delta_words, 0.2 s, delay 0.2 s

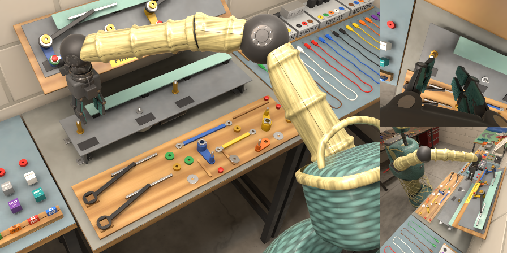R -274 954 902, 0 100 1, 79 -1 61, 50. Camera 1120, 2 75 66, 100 -3 0

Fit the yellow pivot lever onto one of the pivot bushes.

R right 97 up 4 away 16 ccw 16
